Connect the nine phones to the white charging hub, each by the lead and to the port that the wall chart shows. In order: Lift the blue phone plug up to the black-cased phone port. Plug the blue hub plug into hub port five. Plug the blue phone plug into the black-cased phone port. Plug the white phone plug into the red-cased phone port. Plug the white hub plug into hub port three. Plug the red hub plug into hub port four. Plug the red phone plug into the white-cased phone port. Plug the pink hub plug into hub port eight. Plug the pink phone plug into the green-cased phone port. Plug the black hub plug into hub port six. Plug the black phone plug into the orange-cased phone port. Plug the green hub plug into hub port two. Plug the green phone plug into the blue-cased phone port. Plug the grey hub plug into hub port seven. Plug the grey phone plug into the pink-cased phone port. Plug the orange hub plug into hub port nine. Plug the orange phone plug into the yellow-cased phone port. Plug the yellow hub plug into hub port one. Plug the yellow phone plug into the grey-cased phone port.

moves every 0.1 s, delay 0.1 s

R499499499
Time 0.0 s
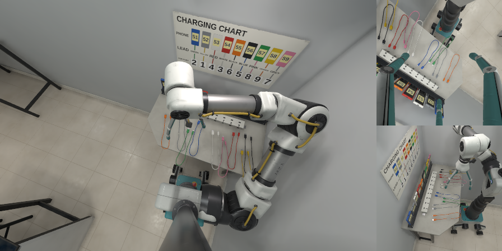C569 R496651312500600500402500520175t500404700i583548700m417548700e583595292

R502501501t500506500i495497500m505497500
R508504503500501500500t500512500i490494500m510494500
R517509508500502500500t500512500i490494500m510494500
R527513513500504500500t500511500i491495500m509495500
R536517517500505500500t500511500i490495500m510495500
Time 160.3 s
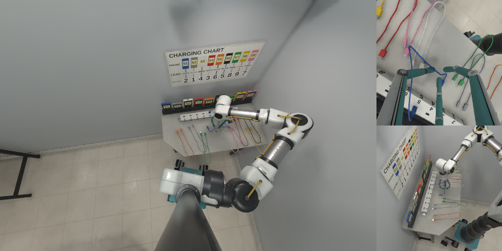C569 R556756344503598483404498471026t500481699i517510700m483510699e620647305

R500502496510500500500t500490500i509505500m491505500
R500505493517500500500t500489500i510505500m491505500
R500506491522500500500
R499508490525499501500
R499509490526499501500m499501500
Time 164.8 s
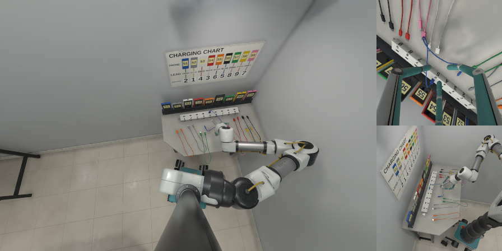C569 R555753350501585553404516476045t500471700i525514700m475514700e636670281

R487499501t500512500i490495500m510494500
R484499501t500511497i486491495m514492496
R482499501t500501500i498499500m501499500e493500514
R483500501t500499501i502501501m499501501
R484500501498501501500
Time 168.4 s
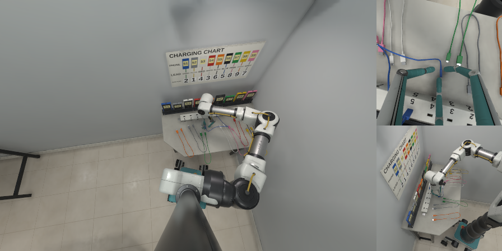C569 R538769352510597476401513511028t500480700i518511699m482510700e601669319

R498503499
R498502498
Rm499502501
R497501497
R496501497
R495501497m498503502
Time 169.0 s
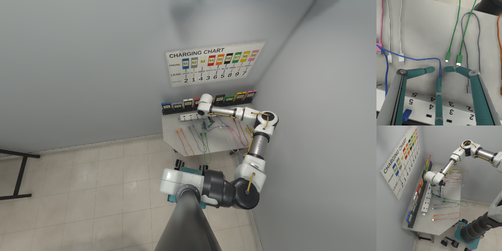C569 R537770352510597477401513511027t500480700i518511699m484508698e601670319

R495501497m497504502
R495501497m497505502
R496502497m496506502
hold
Rm496507503
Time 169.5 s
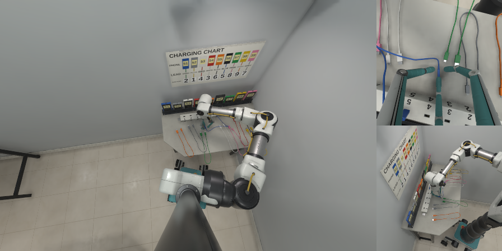C569 R536770352510597477401513511026t500480700i518511699m484508699e600670320

Rm495507503
hold
Rm496506502
Rm496506502
hold
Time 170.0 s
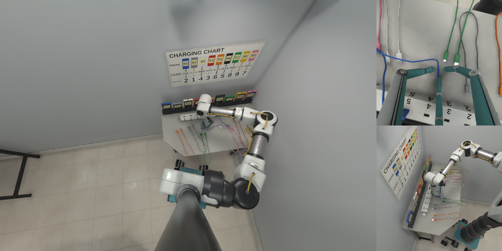C569 R536770352510597477401513511028t500480700i518511699m482510699e600670320

R499502497
R499500497
R500498497
R501496497
R503494497m498503501
R504495498
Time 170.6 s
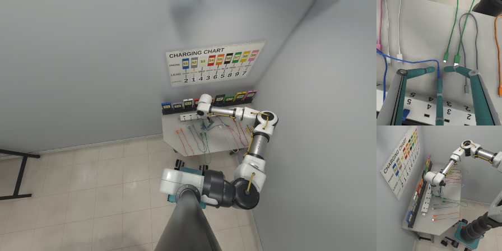C569 R536769352510597477401513511031t500480700i518511699m480514701e600670319

R506496499m502498499
R504499500m503496499
R502500500m503496499
hold
hold
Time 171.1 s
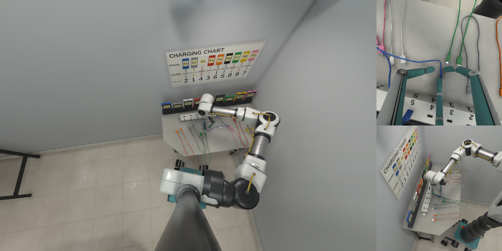C569 R538769351510597476401513511029t500480700i518511699m482511700e602669318

R499499499
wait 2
R499500498
R499501498
R499502498
R499502499
R498502498
R497501498m499500500
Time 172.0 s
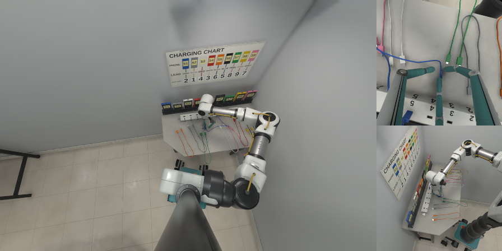C569 R538769351510597476401513511027t500480700i518511699m484510699e602670318

R496500497
R496500497m498502501
R495499497
R495499498m497503501
R495500498
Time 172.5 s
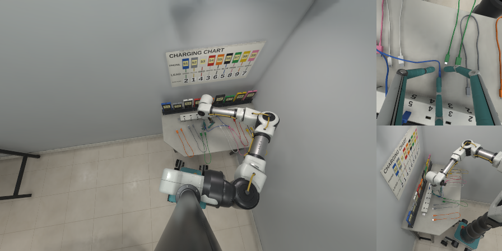C569 R537769351510597476401513511027t500480700i518511699m483509699e601670319

R496500498m497503501
R497500498
Rm497504502
hold
hold
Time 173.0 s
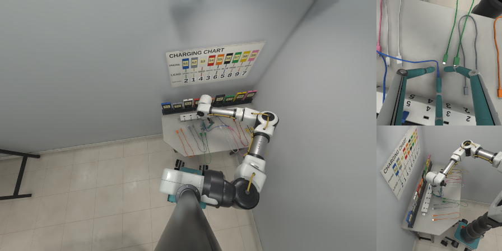C569 R536769350510597476401513511028t500480700i518511699m483509699e601670319

R500498500m497504502
R501497500
R504496502
R506497502
R506498503
R504500502m501498499
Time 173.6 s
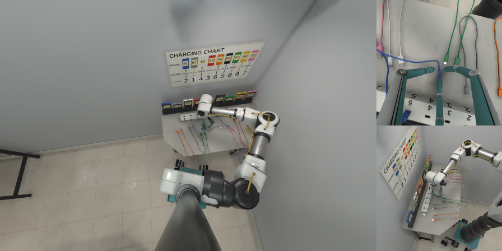C569 R537768351510597476401513511030t500480700i518511699m480513701e602670319

R501501501
R500502499m502498499
R499502498
R498502498
R497502498
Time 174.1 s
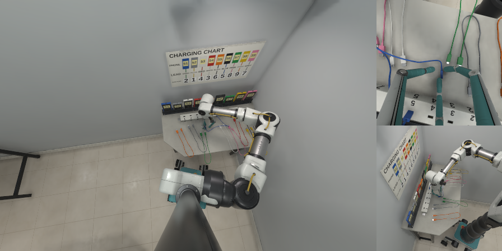C569 R539769351510597476401513511028t500480700i518511699m482511699e602670318

R497502498
R497502498
hold
Rm497502501
Rm497503502
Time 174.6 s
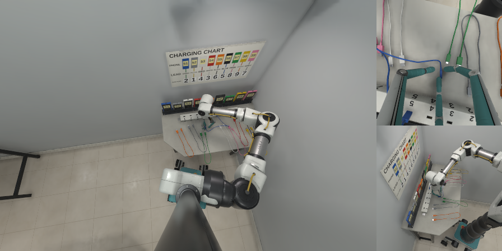C569 R538770351510597477401513511026t500480700i518511699m484508698e602670318

Rm496503502
Rm496504502
Rm495504502
Rm495505503
R498502498
Rm494506503
R497503497
R496503497m493507503
hold
Rm493509503
Rm493510503
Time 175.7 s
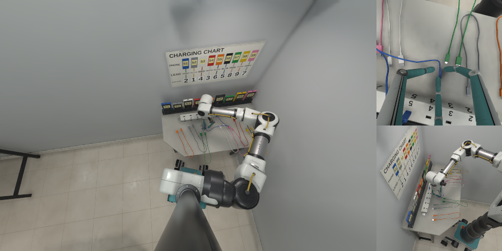C569 R537770351510597477401513511026t500480700i518511699m484507698e601670319

Rm493511503
Rm492511504
Rm491511504
R498504498m491511504
R497504498m490511504
R496504497
Rm489511504e498500501
Rm489512504
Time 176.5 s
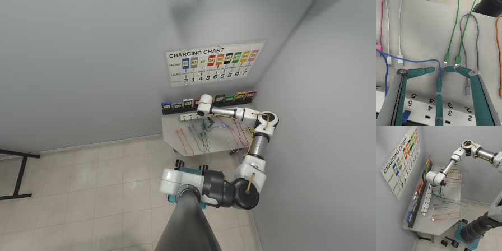C569 R537770351510597477401513511026t500480700i518511699m484509698e601671319

Rm488512505
hold
Rm488512505
Rm487513505
hold
Rm486513505
hold
hold
Rm485513505
hold
Rm485514505
Rm484514505
hold
hold
Rm483514505
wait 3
Rm483514505
Rm482514505
Rt500502500i499499500m489509505
R498502498t500505500i496497500m500500502
R498499498m502499501
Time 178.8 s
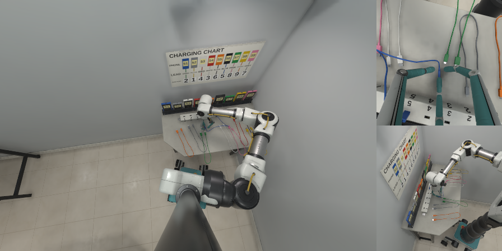C569 R536770351510597477401513511027t500480700i518510699m483510699e601670320

R499496497501500501500t500508498i490495497m509495498
R500494497505500502500t500517493i479488491m522488491
R502493497513500505500t500498501i501501501m500500501
R502494496522500509500t500492503m492505503
R503496494527500511500m492505503
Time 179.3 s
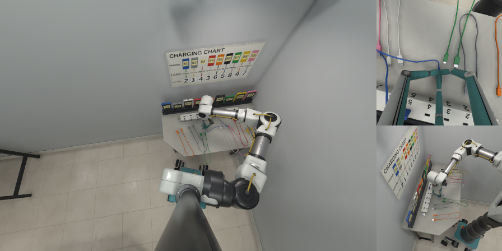C569 R536769350508598482401510512000t500492697i505503696m495503696e605669317

R502498492529500513500
R501499493530499513500
R501500494531499514500
R501500494531500513500
R501501494531500514500
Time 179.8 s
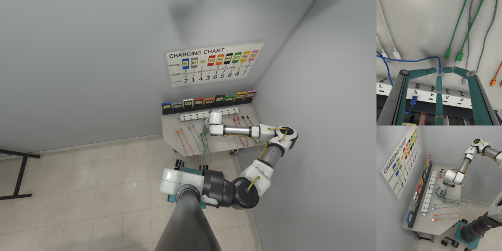C569 R536768352490597524401487510018t500485700i513508700m487508699e624675298

R500503495527500511500
R500506496520499508500
R499508498512499505500
R499510499506500502500
R499508500e502504494
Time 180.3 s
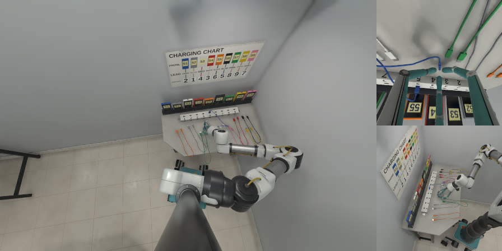C569 R536769352476580556405470502018t500485700i513508700m487508699e632689277

Re502500498
hold
hold
hold
R499501499
R499504499
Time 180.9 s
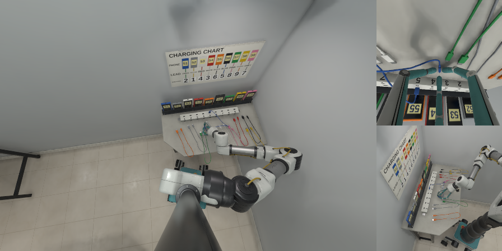C569 R536771352476579557405469502018t500485700i513508700m487508699e632689277

R498505499
R498505500
hold
R499501499
hold
Rt500504500i496497500m504498500
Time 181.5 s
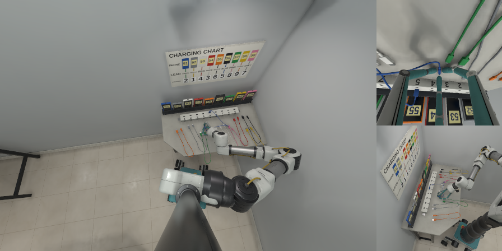C569 R536772353476579557405470502017t500486699i513508700m487508699e632690277

hold
Rt500504500i496497500m504498500
Ri496497499m503498499
Rt500503499i495497498m505497498
hold
Rt500505499i494496498m506497498
hold
R499497500
R499493500
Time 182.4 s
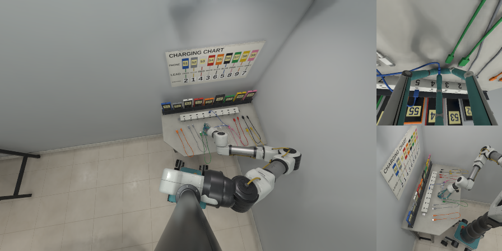C569 R536773352476579557405470503006t500491699i508505699m491505699e632690277

R499487500
R499481499
R499481499
hold
R499494500
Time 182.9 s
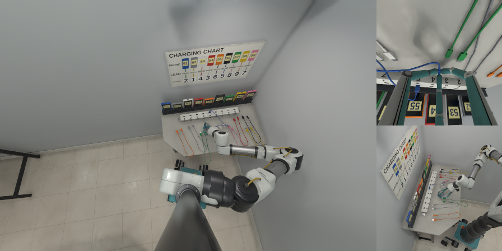C569 R536768352476579557405470502006t500491699i508505700m491505699e633688277

hold
hold
R498496499
R497492499
R495485499
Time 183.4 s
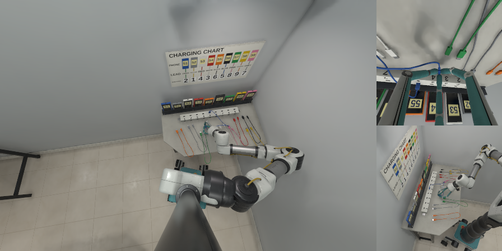C569 R536766352476579557405470502006t500491699i508505700m491505699e633687277

R494481498500499500500
R491479498499496499500
R489479497498492498500e504481507
R486482496497486497500e504475510
R484486495496480496500
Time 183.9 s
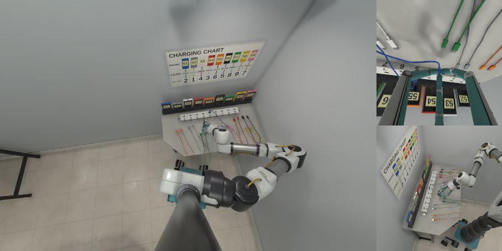C569 R532758352474580554404471497006t500491699i508505700m491505699e633684279

R483489494496476496500
R483491494496474496500
R482491494496473496500
R482491494496472497500
R481491495497471498500
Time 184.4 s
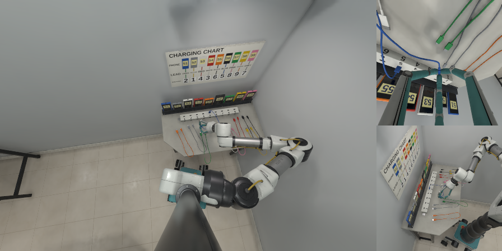C569 R525755348462584538410475465006t500491699i508505700m491505699e633672285

R481491495497471499500t500504498m505496498
R481492494498472500500e491462520
R482492494499473501500
R482492494499473502500
R481492494500472503500
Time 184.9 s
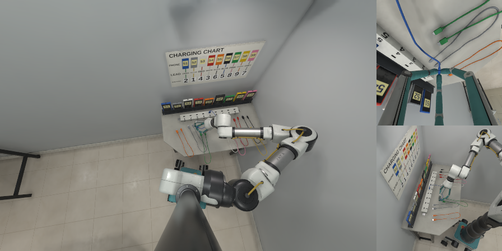C569 R516751344449585515435474429006t500491699i508505699m491505699e628655296

R480492495500472503500
R478493494500472503500
R473494493500473502500
R467495490499474501500
R462496489499476500500
